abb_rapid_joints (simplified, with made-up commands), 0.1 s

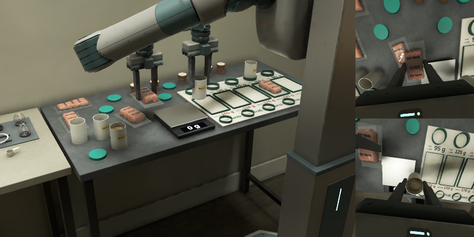R joints 77 -3 -102 104 -106 82 -71, 411 142 143, 1 1 -100, 0 -100 -1, 54. L joints 46 54 -64 113 63 -88 54, 507 322 95, 0 0 -100, 1 -100 0, 57. Torso joints 895. Base. Camera -828 911 761, 78 -42 -47, -48 -88 -1
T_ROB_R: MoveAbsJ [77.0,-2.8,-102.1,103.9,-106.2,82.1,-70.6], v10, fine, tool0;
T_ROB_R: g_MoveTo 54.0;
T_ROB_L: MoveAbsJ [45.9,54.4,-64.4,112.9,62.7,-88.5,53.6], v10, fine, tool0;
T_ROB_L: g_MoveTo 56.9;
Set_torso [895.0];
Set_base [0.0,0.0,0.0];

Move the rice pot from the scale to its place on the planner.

T_ROB_R: MoveAbsJ [78.2,5.5,-102.8,113.1,-106.7,82.2,-69.7], v400, fine, tool0;
T_ROB_R: g_MoveTo 46.1;
T_ROB_L: MoveAbsJ [43.2,52.1,-66.0,121.2,59.2,-91.1,63.4], v400, fine, tool0;
T_ROB_L: g_MoveTo 29.5;
Set_base [0.2,0.1,0.0];
